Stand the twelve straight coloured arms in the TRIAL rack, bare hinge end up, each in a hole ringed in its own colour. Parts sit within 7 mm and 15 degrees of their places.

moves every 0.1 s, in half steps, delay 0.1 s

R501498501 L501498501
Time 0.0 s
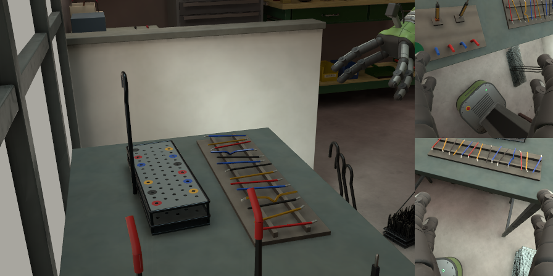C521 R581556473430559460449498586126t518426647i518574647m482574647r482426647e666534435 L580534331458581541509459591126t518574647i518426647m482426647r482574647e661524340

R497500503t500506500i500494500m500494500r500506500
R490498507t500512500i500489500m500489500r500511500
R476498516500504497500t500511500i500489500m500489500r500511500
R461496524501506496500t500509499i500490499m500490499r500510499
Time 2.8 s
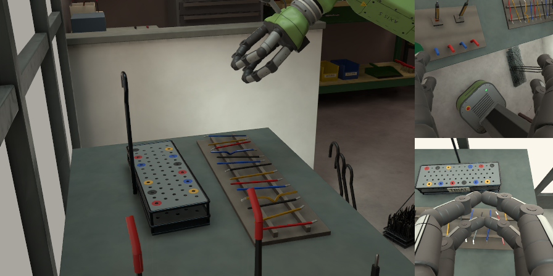C521 R516546460425563479474500596000t518490645i518506645m482508645r482492645e634534458 L580534331458581541509459591126t518574647i518426647m482426647r482574647e661524340

R476502447499502501500
R480504445500502503500
R484506444500502503500
R485508442e490508485
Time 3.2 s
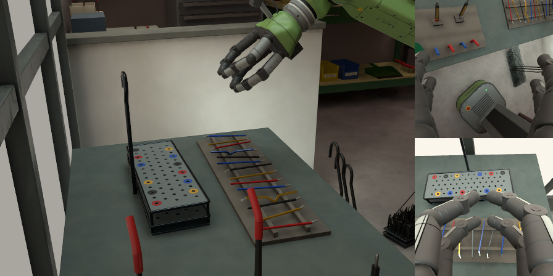C521 R510548449425563481476501597007t518488647i518511647m482512646r482488646e631533456 L580534331458581541509459591126t518574647i518426647m482426647r482574647e661524340

R490508441
R492510441
R497512442500500503500
R500516442
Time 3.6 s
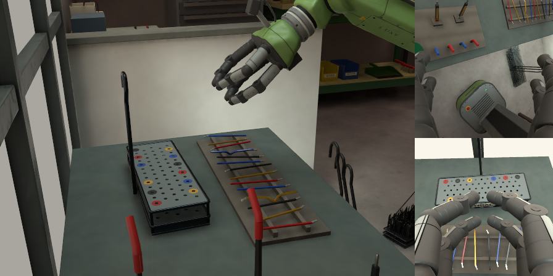C521 R508549438424562481476501597008t518488647i518511647m482512646r482488646e629534453 L580534331458581541510459591126t518574647i518426647m482426647r482574647e661525340

R504516443
R505514445501498501500
R506514456
R505510472500498500500
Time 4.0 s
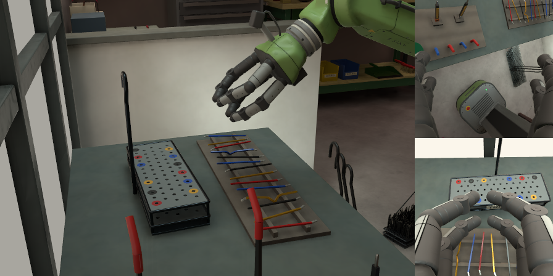C521 R508553425424562481475500597008t518488647i518512647m482512646r482488646e629535450 L580534331458581541509459591126t518574647i518426647m482426647r482574647e661525340

R505504486
R504500496
hold
hold
hold
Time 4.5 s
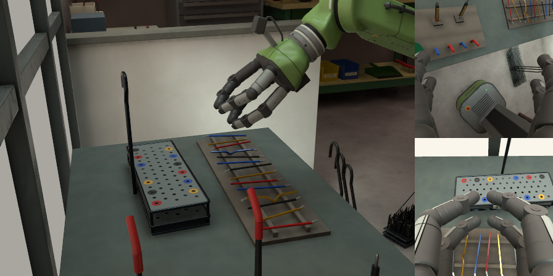C521 R508555423424562480475500597008t518488647i518512647m482512646r482488646e630535449 L580534331458581541509459591126t518574647i518426647m482426647r482574647e661525340

hold
R503496500
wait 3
B500499502
B500494513
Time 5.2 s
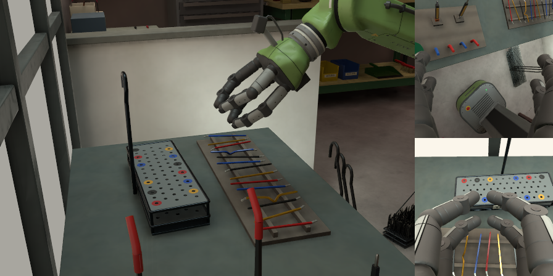C521 R508554423424562480475500597008t518488647i518512647m482512646r482488646e630535449 L580534331458581541509459591126t518574647i518426647m482426647r482574647e661525340

B499485530
B499477547
R500500506 L500498506 B499473553
B499475548
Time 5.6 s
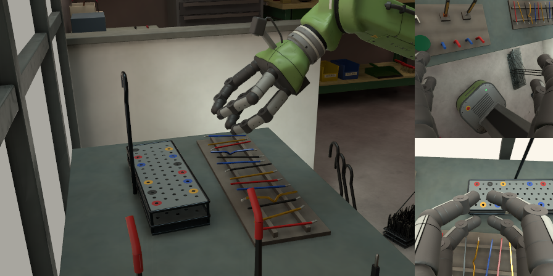C521 R507554412425562475468500595008t518488647i518512647m482512646r482488646e625535448 L585534326455581538503459591126t518574647i518426647m482426647r482574647e665525342

B499483533
hold
hold
hold
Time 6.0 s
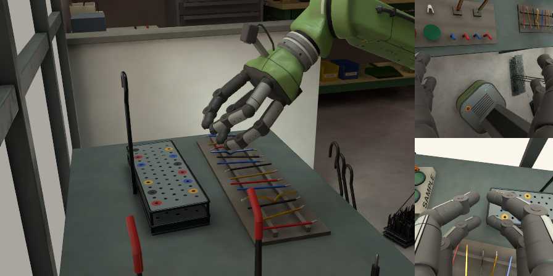C521 R503555401429562467459500591008t518488647i518512647m482512646r482488646e619535447 L590533323452581533493459591126t518574647i518426647m482426647r482574647e669525345

hold
hold
hold
hold
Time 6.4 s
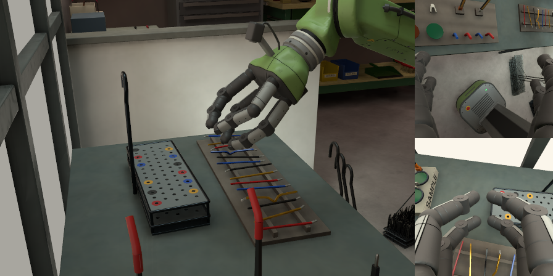C521 R505554399428562468459500591008t518488647i518512647m482512646r482488646e620535446 L591534321451581533494459591126t518574647i518426647m482426647r482574647e669525345

hold
hold
hold
hold
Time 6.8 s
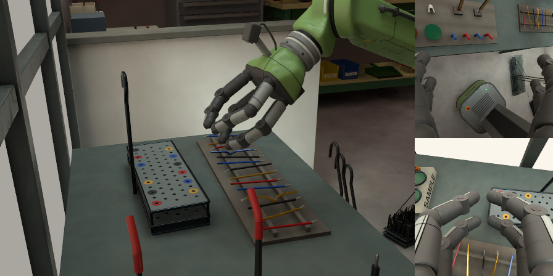C521 R504554400428562468459500591008t518488647i518512647m482512646r482488646e620535447 L590534322452581533494459591126t518574647i518426647m482426647r482574647e669525345

L504502501
R501496501e494508497 L503510503e499510499
Re493516496 L501518501e499520499
Re491522497 L501524501e497526497
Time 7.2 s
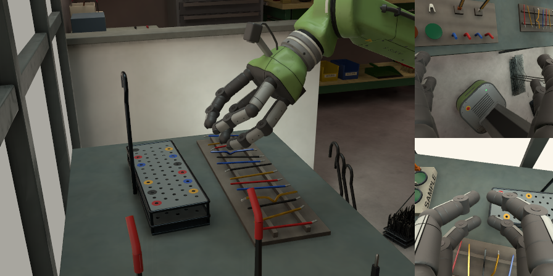C521 R504554400428562468459500591008t518488647i518512647m482512646r482488646e619536446 L591535322452581533494459591126t518574647i518426647m482426647r482574647e669526345

Re490522496 L503528500e499530499
Re489526495 L503534500e499536499
Re487530496 L503538500e499538499
Re486530495 L501540501e499540499
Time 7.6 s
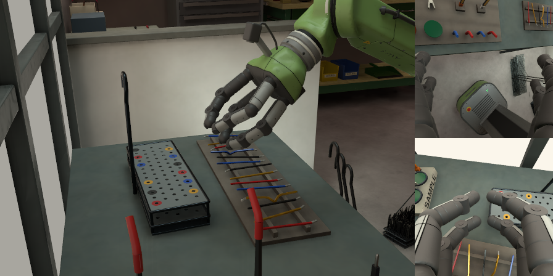C521 R504554400428562468459500591008t518488647i518512647m482512646r482488646e618541446 L591541322452581533494459591126t518574647i518426647m482426647r482574647e669532345

Re486528495 L503542503e500542500
Re486528495 L503542503e500542500
Re486526495 L503540500e499540499
Re486526495 L503536500e497538497
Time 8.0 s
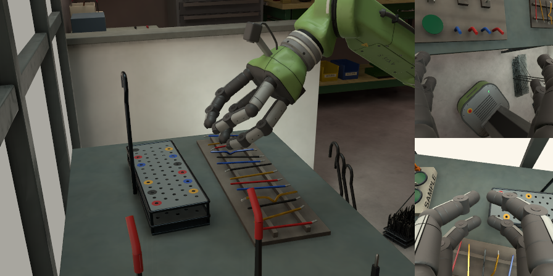C521 R504554400428562468459500591008t518488647i518512647m482512646r482488646e616547445 L591550322452581533494459591126t518574647i518426647m482426647r482574647e669541345

Re486524495 L503532500e497534497
Re489520495 L503526500e499528499
R503500503e490514496 L503520500e499520499
Re494510497 L504514501e499514499
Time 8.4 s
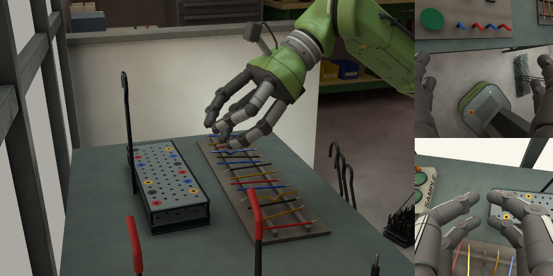C521 R504554400428562468459500591008t518488647i518512647m482512646r482488646e613552444 L591557322452581533494459591126t518574647i518426647m482426647r482574647e669548345

hold
R503498500
L501500501
L501500501
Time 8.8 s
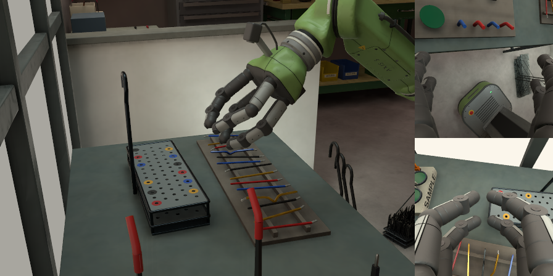C521 R504554400428562468459500591008t518488647i518512647m482512646r482488646e613553444 L591559322452581533494459591126t518574647i518426647m482426647r482574647e669550345

hold
hold
R506500500504498501500
R513500498509494503500
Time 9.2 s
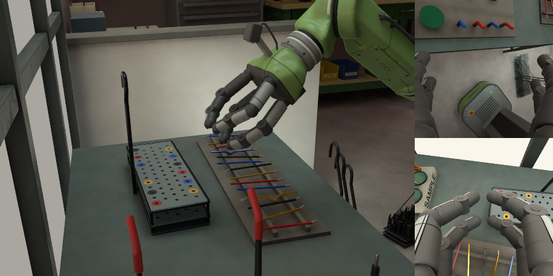C521 R505554400428562468459500591008t518488647i518512647m482512646r482488646e613553444 L591559322452581533494459591126t518574647i518426647m482426647r482574647e669550345

R525504496517486508500
R538512495527478512500
R541518497546466518500
R538518500567450525500
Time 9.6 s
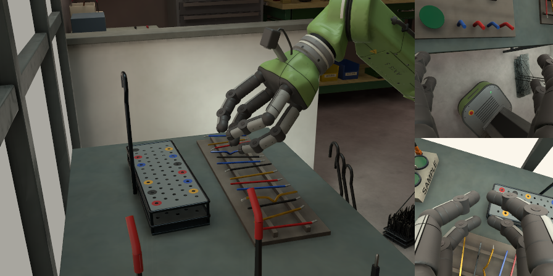C521 R510556399428562469449483584008t518488647i518512647m482512646r482488646e616555444 L591559322452581533494459591126t518574647i518426647m482426647r482574647e669550345

R535518500580440529500
R533518500584436527500
R530520498584436527500
R528518496583434526500
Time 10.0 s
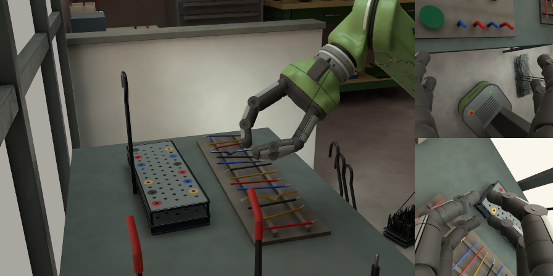C521 R517560399428564474431436535008t518488647i518512647m482512646r482488646e622558445 L591559322452581533494459591126t518574647i518426647m482426647r482574647e669550345

R528520493584434524500
R528520491586434523500
R528520485584432521500
R528524485584432519500
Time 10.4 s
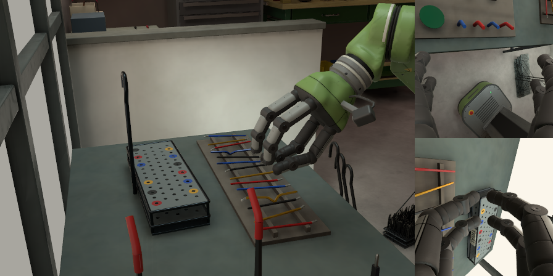C521 R522565398428566479445426460008t518488647i518512647m482512646r482488646e626560445 L591559322452581533494459591126t518574647i518426647m482426647r482574647e669550345

R526528484584432519500
R523530481584432519500
R521534481581434516500
R516536483575438513500
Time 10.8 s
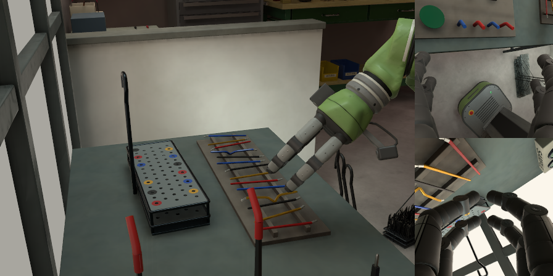C521 R527571394428567484486462408008t518488647i518512647m482512646r482488646e629561445 L591559322452581533494459591126t518574647i518426647m482426647r482574647e669550345

R512532487560452509500
R508522491538468506500
R503510497519484504500
hold
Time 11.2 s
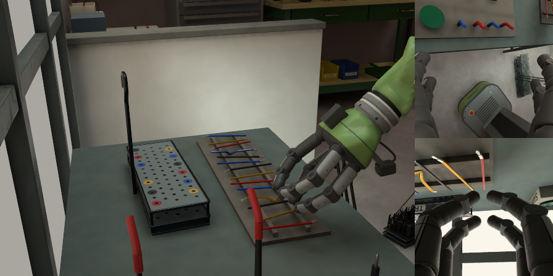C521 R529577392428568487517499401008t518488647i518512647m482512646r482488646e630563445 L591559322452581533494459591126t518574647i518426647m482426647r482574647e669550345

R501498501
hold
hold
R503510500
R503526497
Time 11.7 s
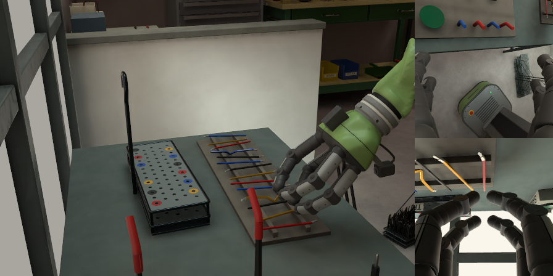C521 R529577392428568487518500402008t518488647i518512647m482512646r482488646e630563445 L591559322452581533494459591126t518574647i518426647m482426647r482574647e669550345

R503532497
R501528499
R501520501
R501512501
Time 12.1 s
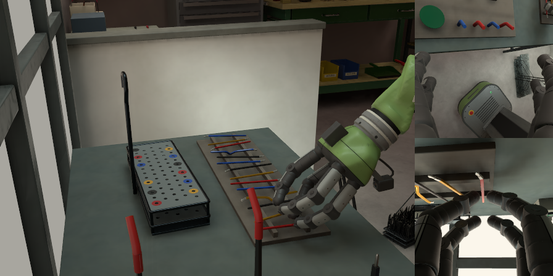C521 R529583391428568487518500402008t518488647i518512647m482512646r482488646e631564445 L591559322452581533494459591126t518574647i518426647m482426647r482574647e669550345

R501508501
R501506501
hold
hold
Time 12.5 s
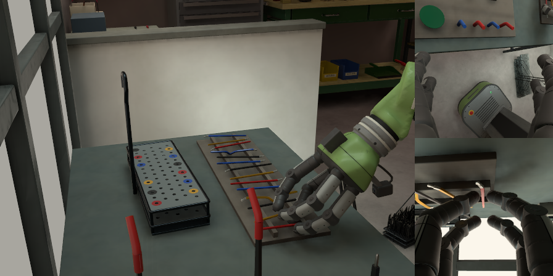C521 R529585391428568487518500402008t518488647i518512647m482512646r482488646e632564446 L591559322452581533494459591126t518574647i518426647m482426647r482574647e669550345

Rt500501500i500499500m500499500r500501500
Rt500505500i500495500m500495500r500505500
hold
Rt500505500i500495500m500495500r500505500
Rt500501500i500499500
Rt500503498i500495497m500497498r500503498
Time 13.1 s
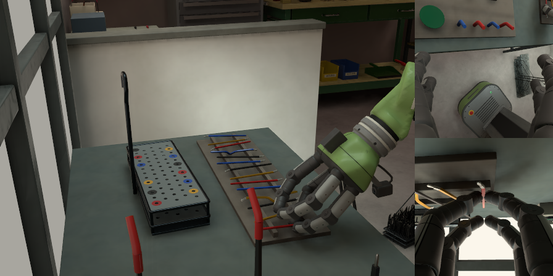C521 R529585391428568487518500402000t518492647i518508647m482508647r482492647e632564446 L591559322452581533494459591126t518574647i518426647m482426647r482574647e669550345

Ri500495497
Rt500504499i500494498m500496498r500504498
hold
hold
hold
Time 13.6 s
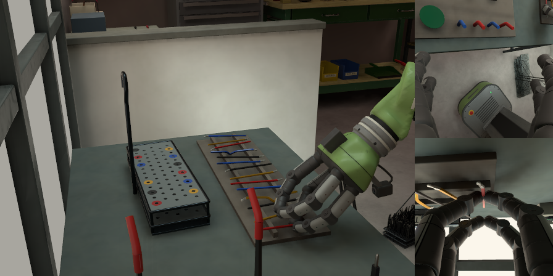C521 R529585391428568487518500402000t518492647i518507647m482507646r482493646e632564446 L591559322452581533494459591126t518574647i518426647m482426647r482574647e669550345

hold
hold
R501500501
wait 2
R500490503496506499500
R497478506489512498500e490500493
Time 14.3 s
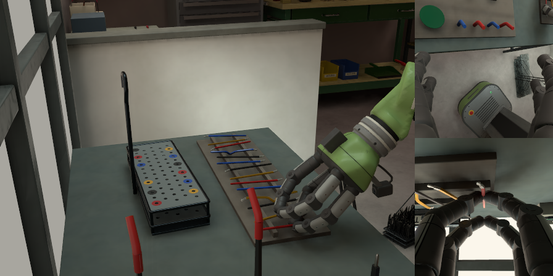C521 R529585391428568487518500402000t518493647i518508647m482507646r482493646e632564446 L591559322452581533494459591126t518574647i518426647m482426647r482574647e669550345

R486460509480520495500e480496489
R475448515469528492500e471490487
R462446522449546490500e464484486
R457454528432564485500
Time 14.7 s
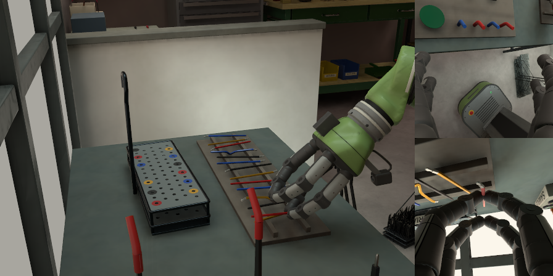C521 R526578393429569487504486401000t518493647i518507647m482507646r482493646e628563444 L591559322452581533494459591126t518574647i518426647m482426647r482574647e669551345

R453464530422574481500
R451468528419578481500
R453476527420578483500
R453480524420578483500
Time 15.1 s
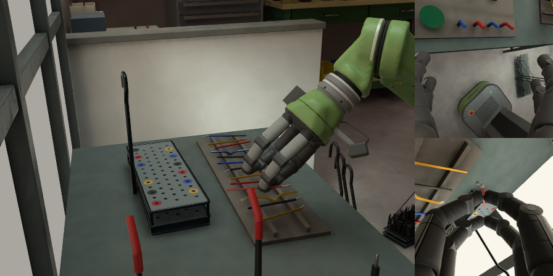C521 R516571398430570485457443430000t518493647i518507647m482507646r482493646e620560442 L591559322452581533494459591126t518574647i518426647m482426647r482574647e669551345

R453484521422578481500
R452486518420578480500
R451488514420578480500
R449492510422580478500
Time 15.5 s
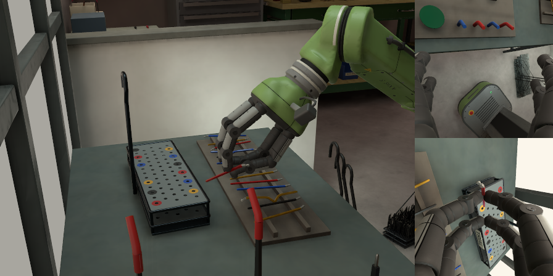C521 R507568402432571485429430491000t518493647i518507647m482507646r482493646e612555441 L591559322452581533494459591126t518574647i518426647m482426647r482574647e669551345

R449492507424580478500
R449494504424580478500
R449500502427576481500
R452504496434568482500
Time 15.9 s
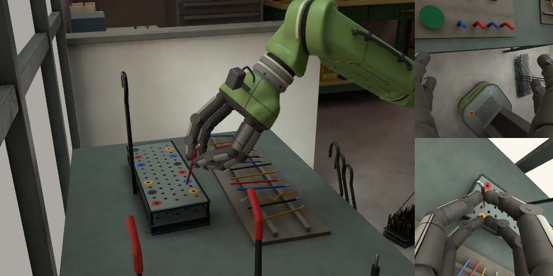C521 R495566404434573483440463571000t518493647i518507647m482507646r482493646e603550440 L591559322452581533494459591126t518574647i518426647m482426647r482574647e669551345

R464506494451550487500
R480504495470532491500
R494504497487514496500
hold
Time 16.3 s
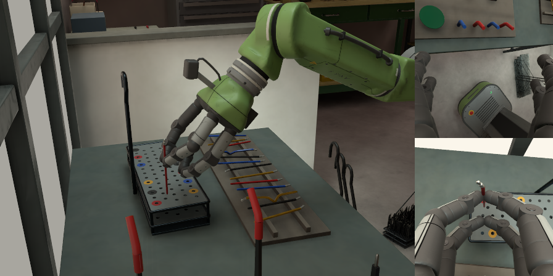C521 R487568403435574481470498595000t518493647i518507647m482507646r482493646e597546439 L591559322452581533494459591126t518574647i518426647m482426647r482574647e669551345

R506498500499500501500
hold
R503498500
hold
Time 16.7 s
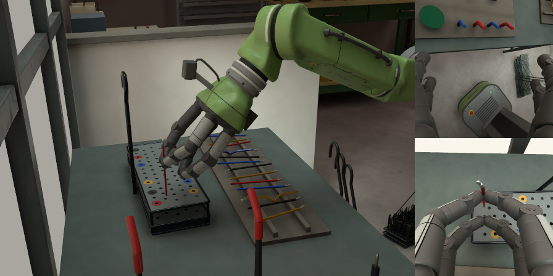C521 R487568403435573481472501596000t518493647i518507647m482507646r482493646e597546439 L591559322452581533494459591126t518574647i518426647m482426647r482574647e669551345

hold
R490500496501500499500
R480504495
R480506495
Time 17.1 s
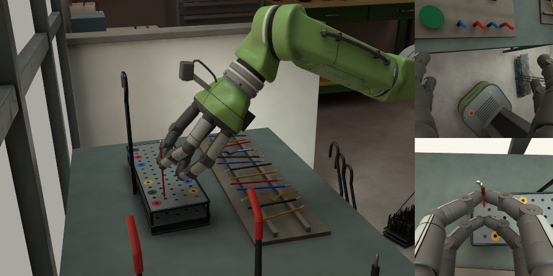C521 R485568402435574481472500596000t518493647i518507647m482507646r482493646e596545439 L591559322452581533494459591126t518574647i518426647m482426647r482574647e669551345

R489508498
R496508499
R501512501500500500500
R504518501
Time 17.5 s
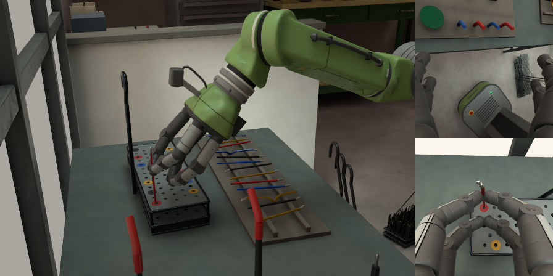C521 R482571402436574481472500596000t518493647i518507647m482507646r482493646e594544438 L591559322452581533494459591126t518574647i518426647m482426647r482574647e669551345

R504522501501500499500
R507518501503500491500
R508510500504500487500
R507504501502500489500
